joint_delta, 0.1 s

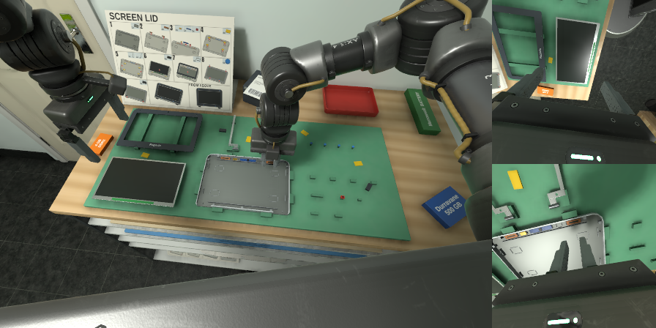R joints 93 16 -112 106 -69 -3 12, 468 -122 66, 0 0 -100, -23 -97 0, 22. L joints 123 33 -123 117 -65 19 -120, 477 250 233, 0 0 -100, -94 34 0, 110. Torso joints 804. Base. Head -7 58. Camera 119 -8 626, 53 -7 -85, -13 -99 0

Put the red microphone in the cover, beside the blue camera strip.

R501582483605501460515500 L497500499500501496501500 T503 B500500500 E501500
